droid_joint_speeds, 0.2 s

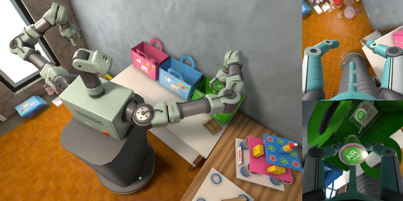R joints 105 60 -104 71 -119 112 -20, 526 -494 226, 0 0 -100, -100 9 0, 52, tips 0 -33 146, 30 18 146, -29 17 146. L joints 138 80 -104 118 -141 143 -36, 371 469 374, 25 19 -95, 94 -27 19, 71, tips 0 44 146, 38 -22 147, -38 -22 146. Torso joints 323. Base. Camera -254 -392 1033, 51 25 -82, 43 -90 0

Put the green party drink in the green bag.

[-0.55, 0.03, 0.14, 0.03, 0.11, -0.56, 0.29, 0.74, 0.000, 0.000, 0.000, 0.000, 0.000, 0.000, 0.000, 0.000, 0.000, 0.00, 0.00, 0.00, 0.00, 0.00, 0.00, 0.00, 0.50, 0.000, 0.000, 0.000, 0.000, 0.000, 0.000, 0.000, 0.000, 0.000, 0.000, 0.000, 0.000, 0.00]
